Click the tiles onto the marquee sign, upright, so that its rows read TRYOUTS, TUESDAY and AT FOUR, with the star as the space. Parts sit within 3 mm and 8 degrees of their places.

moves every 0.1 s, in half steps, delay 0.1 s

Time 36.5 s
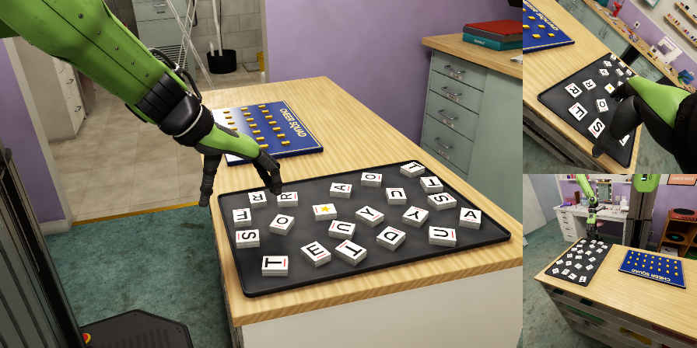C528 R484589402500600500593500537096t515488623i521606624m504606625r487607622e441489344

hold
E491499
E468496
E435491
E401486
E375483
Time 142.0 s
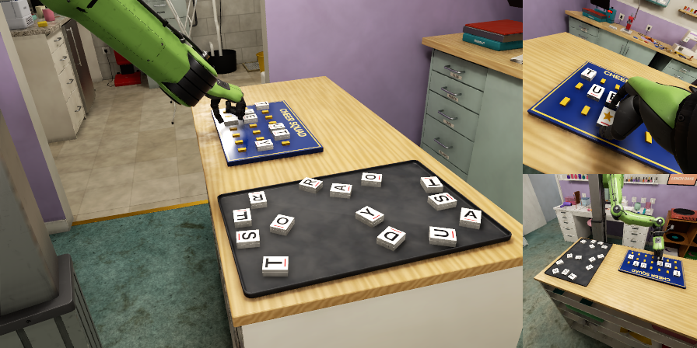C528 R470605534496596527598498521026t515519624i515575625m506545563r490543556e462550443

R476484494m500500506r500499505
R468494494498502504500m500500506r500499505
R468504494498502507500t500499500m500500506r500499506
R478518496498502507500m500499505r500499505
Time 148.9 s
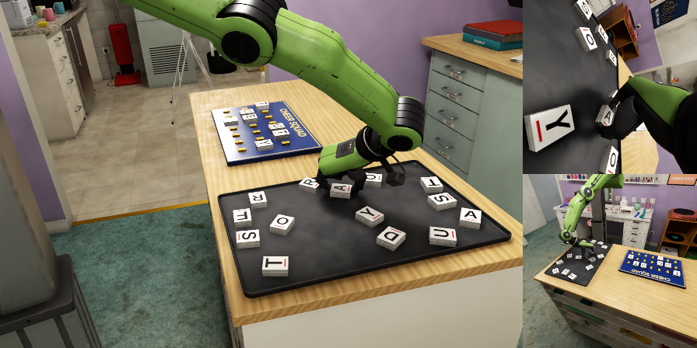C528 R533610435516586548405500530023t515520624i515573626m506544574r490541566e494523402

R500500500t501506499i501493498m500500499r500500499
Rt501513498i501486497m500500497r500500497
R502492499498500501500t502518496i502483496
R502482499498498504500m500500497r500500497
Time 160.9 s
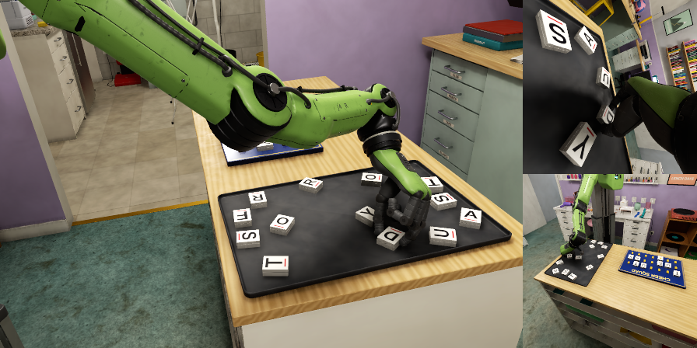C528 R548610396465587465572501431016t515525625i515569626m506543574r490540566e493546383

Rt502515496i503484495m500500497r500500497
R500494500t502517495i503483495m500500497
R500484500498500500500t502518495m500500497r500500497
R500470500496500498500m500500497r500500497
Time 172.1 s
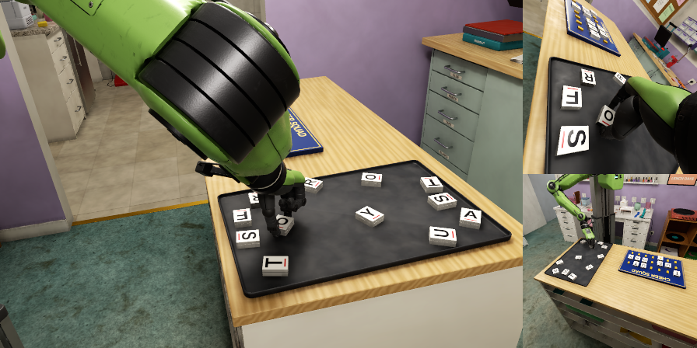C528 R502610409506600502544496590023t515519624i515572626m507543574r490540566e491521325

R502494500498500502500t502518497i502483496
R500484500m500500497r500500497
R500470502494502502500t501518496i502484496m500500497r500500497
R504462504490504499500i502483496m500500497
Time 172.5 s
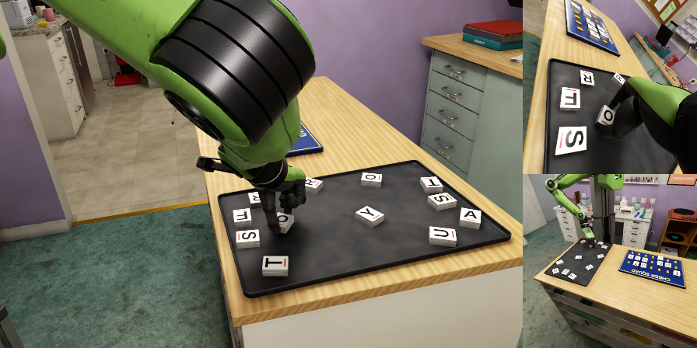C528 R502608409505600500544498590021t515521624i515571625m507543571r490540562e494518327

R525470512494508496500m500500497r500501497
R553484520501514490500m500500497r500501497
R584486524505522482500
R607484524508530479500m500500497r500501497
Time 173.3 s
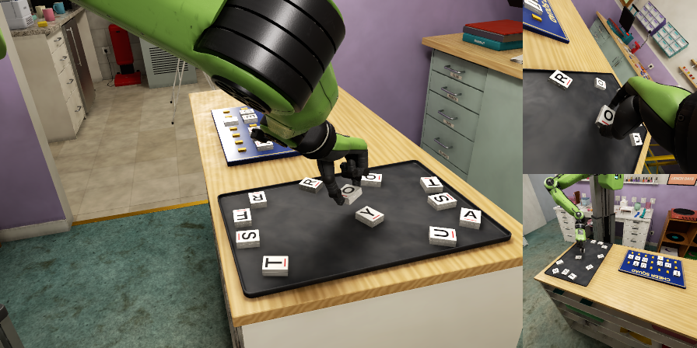C528 R539598414526597497574483565021t515521624i515571625m507544564r490542556e500518336

R623484487507558484500
R621480489509562487500
R611480488513564491500
R597482485512566497500
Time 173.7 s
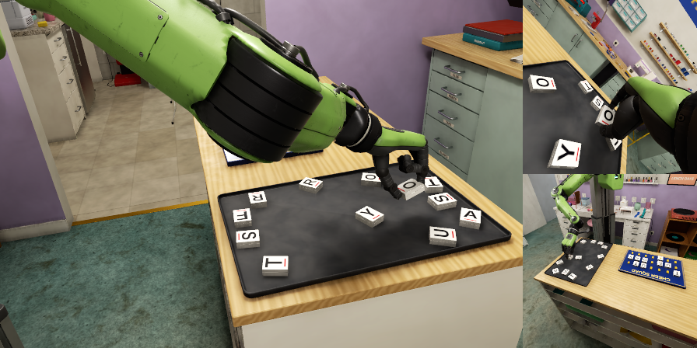C528 R561596412531595491591473532021t515521624i515571625m507544563r490543556e497529341

R577488484512566503500
R555496490514566507500
R530504502515566515500
R509510515513562519500
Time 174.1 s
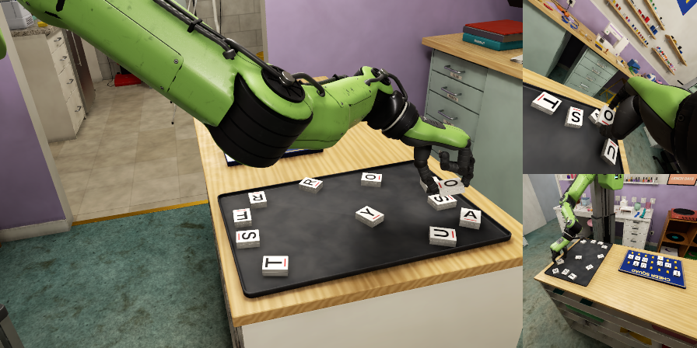C528 R576595410522597487595476482021t515521624i515571625m507544563r490543556e497539359

R492512523510548521500
R484508527509534519500
R487504517505520510500
hold
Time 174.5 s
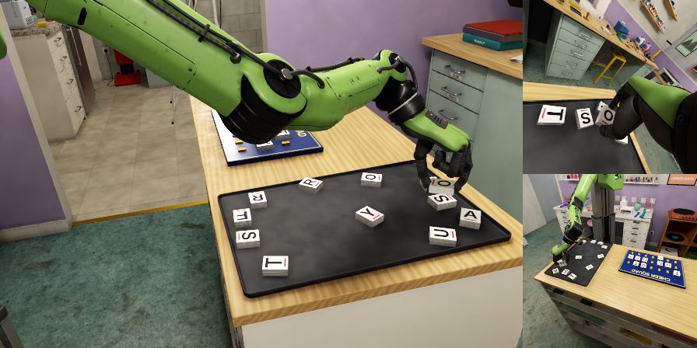C528 R574597415504599490587492451021t515521624i515571625m507544563r490543556e497541378

hold
hold
hold
B500500506
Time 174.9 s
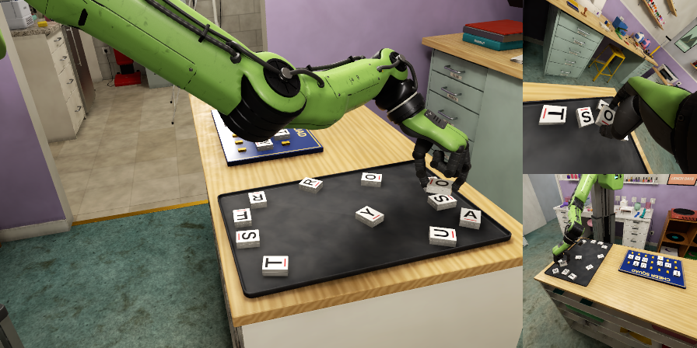C528 R573598415504599491586492450021t515521624i515571625m507544563r490543556e497541380

B500500517
B500500530
R498498504 B500500542
B500500552
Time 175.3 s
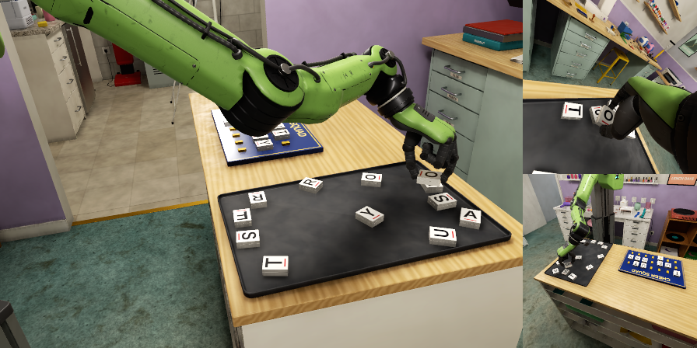C528 R570598429504600491590492457021t515521624i515571625m507544563r490543556e496541388

R497498504 B500500561
B500500568
R498498501500498500500 B500500573
B500500577
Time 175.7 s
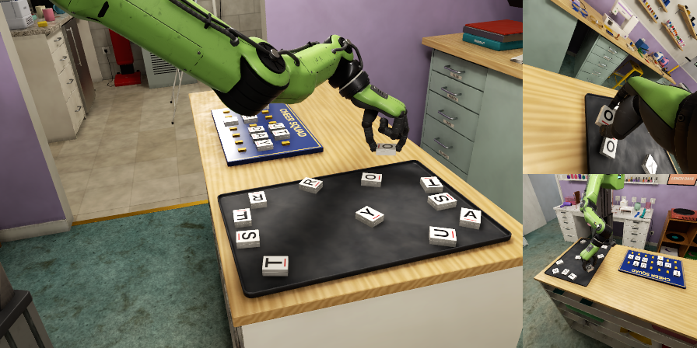C528 R557597460506600492596492473021t515521624i515571625m507544563r490543556e493541404

B500500578
B500500578
R500500500 B500500575
B500500571
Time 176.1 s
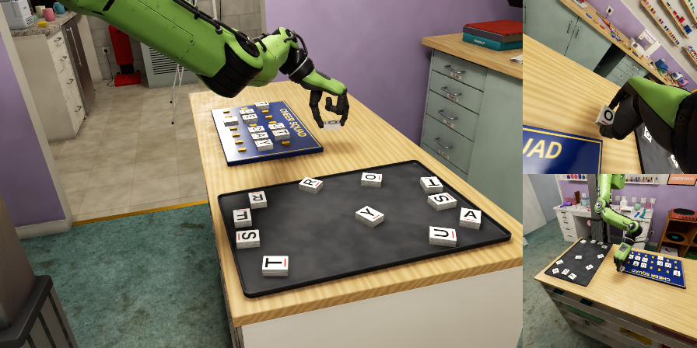C528 R529597502508599494600492499021t515521624i515571625m507544563r490543556e480541433

B500500563
B500500555
B500500546
R501500499 B500500535
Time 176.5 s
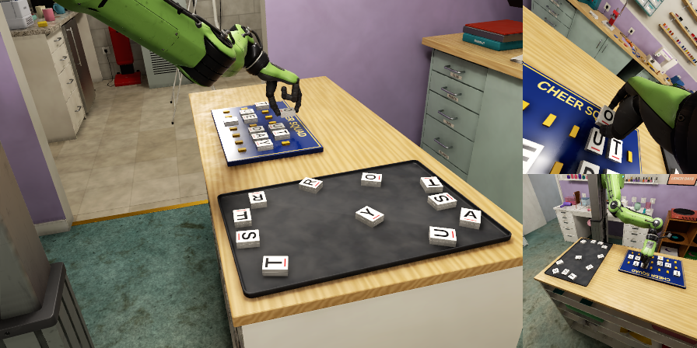C528 R505597524509599495598492516021t515521624i515571625m507544563r490543556e469541448

B500500522
R503500497 B500500510
R503500497500502500500
hold
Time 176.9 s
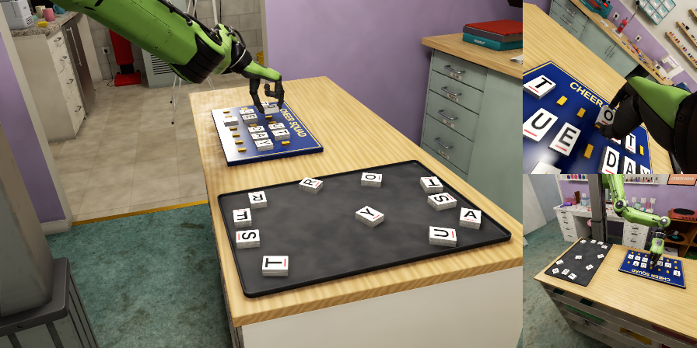C528 R499597529509599495598492520021t515521624i515571625m507544563r490543556e466541452

hold
R499500501
hold
hold
R501516499497498503500
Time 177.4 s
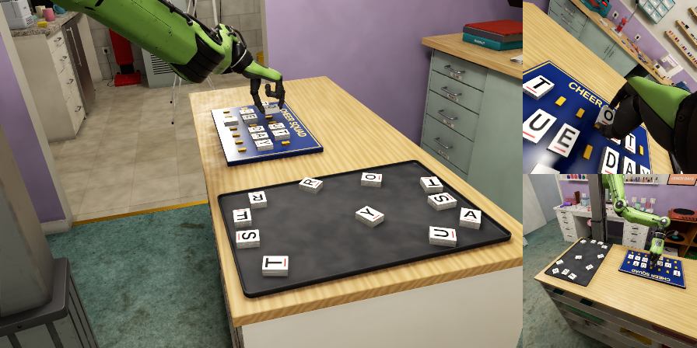C528 R500598529509599495598492520021t515521624i515571625m507544563r490543556e466541452

R504532496496498504500
R503532497
R501524499501500501500
R500516500
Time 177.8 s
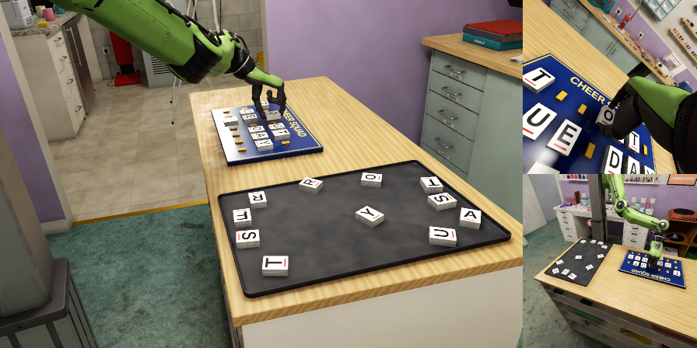C528 R500603528507600493598495521021t515521624i515571625m507544563r490543556e464542453

R500512497501500501500t500513497i502487497
R500512500t500504499i501496499
R499512499501500501500t500499500i500501500
Rt501498500i500502500
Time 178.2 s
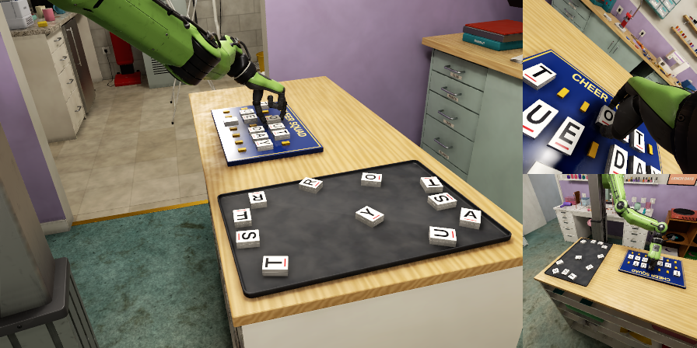C528 R500606528506600495598496521022t515521624i515571625m507544563r490543556e463542453

R500504500t501497500i500503500
hold
R500496500t500498500
R499484499499500499500t499500500i500502500m500499505r500498504
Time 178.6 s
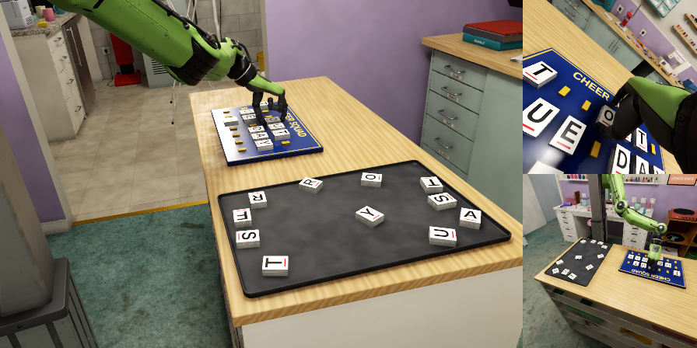C528 R500607528505600495598496521026t516518624i515574625m507544563r490543556e463543453

R497474500497500497500m500499506r500499505
R487478501496506501500m500500506r500499505
R476488501494512506500m500500506r500499506
R467496501490514510500m499500505
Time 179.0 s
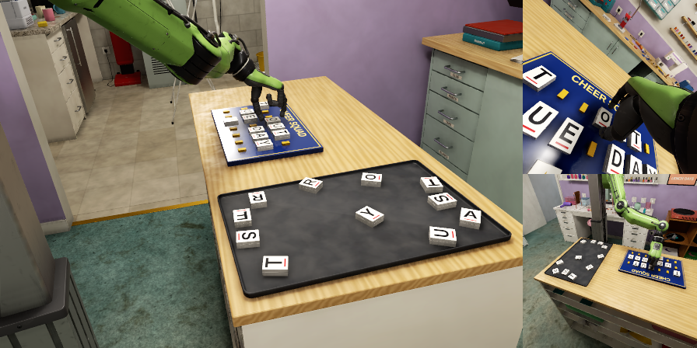C528 R499603528506600493598496519027t515518624i515576625m507543568r490542560e463542453

R467502498489512511500r500499504
R480516497491508508500m500500502
R493528496496502507500
R497538494497500506500i500499500
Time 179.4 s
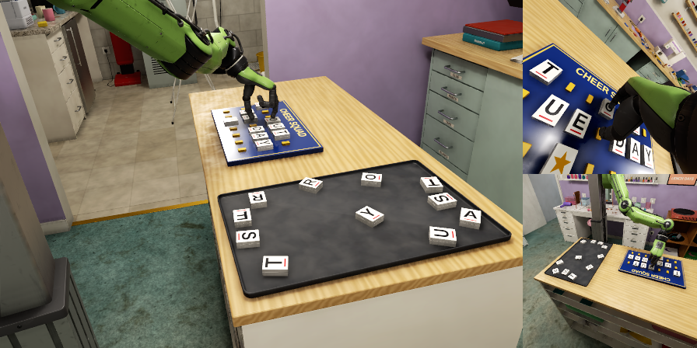C528 R493603528498599487599503511027t515518624i515576625m506543573r490540565e459541459

R497548491496500507500
R496550493
R497544494
R499526496494500503500i500498502
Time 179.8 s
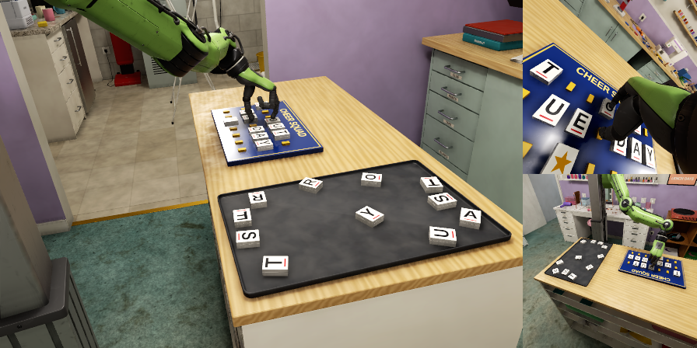C528 R493604528498599488599504511027t515518624i515577624m506543574r490540566e458540459

R499502499497502500500
R500478503497504500500
R500460506497504500500i499498500
R496464504i500500499
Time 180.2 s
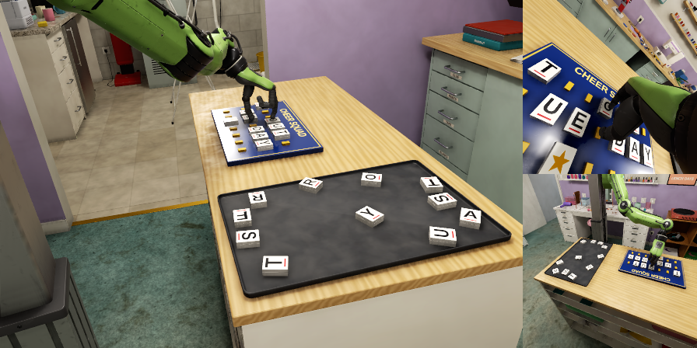C528 R493602527500599487599502510027t515518624i515575626m506543574r490540566e460541457

hold
R499496501500500500500
R501500501
hold
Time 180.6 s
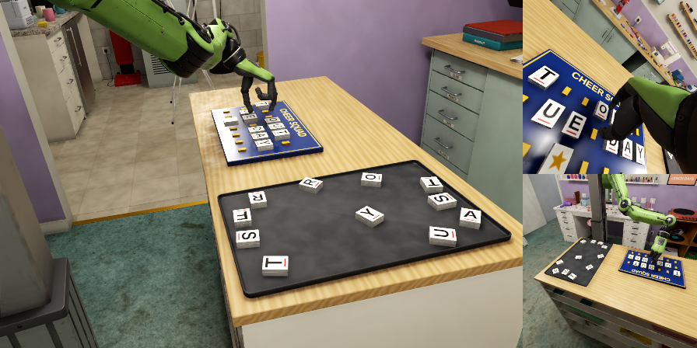C528 R493597528500599486600502509027t515518624i515575625m507543574r490540566e460540458

R508502500501498499500
R542506503509492492500t501505500i501496500
R582512504517488486500t500502500i500498500
R605510504521486482500t500506500i500495500m500500499
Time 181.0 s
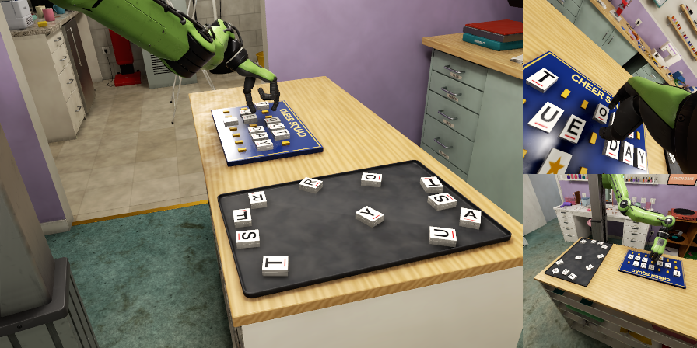C528 R497598529502599488599499512025t515519624i515575625m507543574r490540566e462540457

R607502504523484480500t500499500i500501500m499500500
R605496498521480479500i500501500
R603494491520478480500m500500501
R603494483517476480500
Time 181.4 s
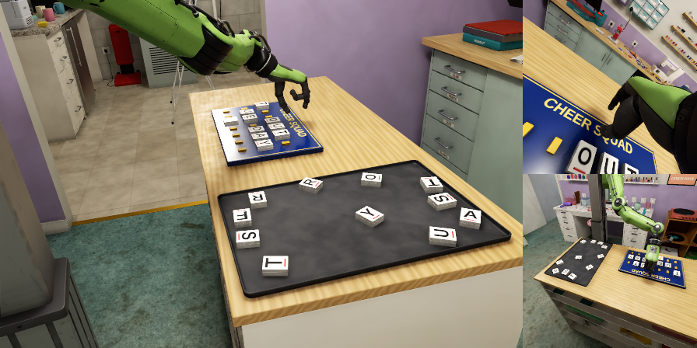C528 R520599530516599505596483523022t515521624i516573625m506543574r490540566e471537451

R602492473514474480500
R599492462510472482500
R595490454506472483500
R585490447503472486500
